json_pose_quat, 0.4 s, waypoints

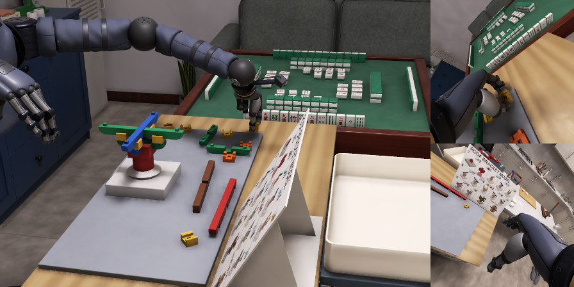R 425 -334 329, 0 0 -100, 100 0 0, 96, tips 15 -12 123, 21 106 124, 4 106 125, -13 107 122, -28 104 102. L 666 433 54, 0 5 -100, 7 -100 -5, 26, tips 15 -27 124, 23 -67 125, 6 -67 125, -10 -40 61, -21 -40 55. Camera 1033 -1199 743, -26 87 -41, 96 28 -2
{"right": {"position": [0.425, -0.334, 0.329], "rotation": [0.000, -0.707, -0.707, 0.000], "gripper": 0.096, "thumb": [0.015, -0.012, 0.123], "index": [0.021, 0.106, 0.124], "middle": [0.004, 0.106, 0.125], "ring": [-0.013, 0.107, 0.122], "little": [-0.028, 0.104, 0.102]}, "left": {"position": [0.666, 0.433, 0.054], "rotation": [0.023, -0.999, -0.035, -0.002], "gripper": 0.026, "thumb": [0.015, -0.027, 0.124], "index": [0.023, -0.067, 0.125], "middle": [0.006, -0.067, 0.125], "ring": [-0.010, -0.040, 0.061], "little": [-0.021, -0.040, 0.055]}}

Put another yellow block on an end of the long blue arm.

{"right": {"position": [0.424, -0.334, 0.329]}, "left": {"position": [0.621, 0.377, 0.114], "rotation": [0.020, -0.991, 0.134, -0.005], "gripper": 0.011, "thumb": [0.016, -0.038, 0.121], "index": [0.023, -0.062, 0.124], "middle": [0.006, -0.062, 0.123], "ring": [-0.010, -0.040, 0.058], "little": [-0.021, -0.040, 0.053]}}
